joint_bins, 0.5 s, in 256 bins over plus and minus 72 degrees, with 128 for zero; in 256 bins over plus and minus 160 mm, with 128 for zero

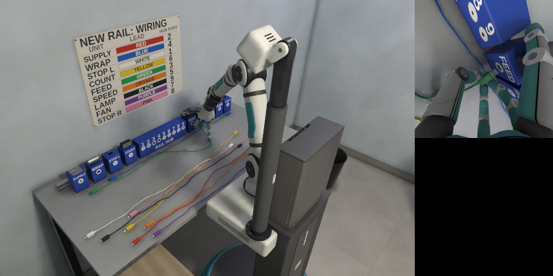R joints 26 22 110 29 29 33, 616 -200 55, 43 5 -90, 14 -99 1, 15, tips 0 -16 146, 102 -33 138, 9 12 147, -9 12 146, -102 -33 138. Torso joints 543. Base. Camera -408 812 969, 57 -60 -57, -72 -69 1

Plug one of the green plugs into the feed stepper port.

127 130 124 127 128 131 17 128 127 129 130 128 127 126 128 128 129 129 129 127 128 127 128 128 128 128
